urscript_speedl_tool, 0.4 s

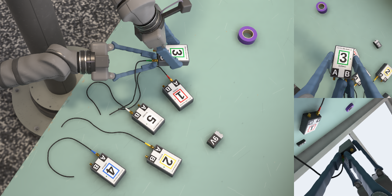R 17 914 554, 99 8 8, -3 -50 87, 7. L 77 907 574, 42 91 3, 7 0 -100, 53. Camera 1081, 0 90 44, 100 -1 0

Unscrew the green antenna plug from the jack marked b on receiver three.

speedl(in_tool([0.000, 0.000, 0.000, 0.00, 0.00, 0.00]), a=5) # right
rq_move(211) # right
speedl(in_tool([0.000, 0.000, 0.000, 0.00, 0.00, 0.00]), a=5) # left
rq_move(165) # left
